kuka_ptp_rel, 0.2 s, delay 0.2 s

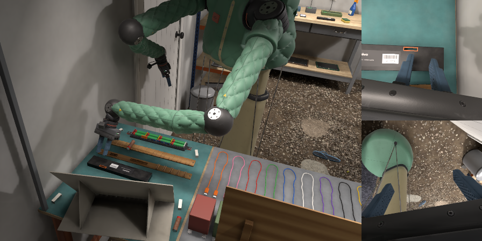R joints 83 -17 146 139 -50 -50 -121, 227 -395 86, -29 0 -96, -18 -98 6, 110. L joints 55 26 -83 88 27 -82 95, 848 84 77, 46 25 -85, 47 -88 -1, 29. Torso joints 918. Base. Camera 1153 1152 1004, -47 -68 -57, -84 53 6

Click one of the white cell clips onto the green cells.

R: PTP_REL {A1 -0.17, A2 0.01, A3 0.05, A4 -0.14, A5 0.14, A6 0.00, A7 -0.01}
L: PTP_REL {A1 1.08, A2 -0.78, A3 -1.09, A4 -6.03, A5 -5.29, A6 6.25, A7 -0.88}
SET_torso({t1 1.7})
